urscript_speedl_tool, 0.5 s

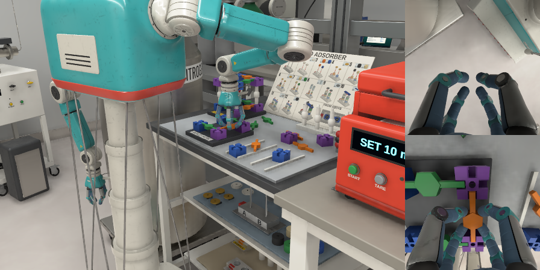R 83 441 1325, 1 100 0, -19 0 -98, 27, tips 0 -19 123, 20 0 123, 0 21 123, -20 0 123. L -489 829 1508, 0 100 0, 76 0 -64, 20, tips 0 17 123, 17 0 123, 0 -17 123, -17 0 123. Base. Camera 1361, -1 34 94, 100 4 0

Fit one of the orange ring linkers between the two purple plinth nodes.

speedl(in_tool([0.001, 0.000, 0.005, 0.00, 0.00, 0.00]), a=5) # right
rq_move(194) # right
set_thumb([0.000, -0.014, 0.004]) # right
set_index([0.016, 0.000, 0.003]) # right
set_middle([0.000, 0.017, 0.004]) # right
set_ring([-0.014, 0.000, 0.003]) # right
speedl(in_tool([0.000, 0.000, 0.000, 0.00, 0.00, 0.00]), a=5) # left
rq_move(215) # left
set_thumb([0.000, 0.000, 0.000]) # left
set_index([0.000, 0.000, 0.000]) # left
set_middle([0.000, 0.000, 0.000]) # left
set_ring([0.000, 0.000, 0.000]) # left
set_base([0.000, 0.000, 0.000])
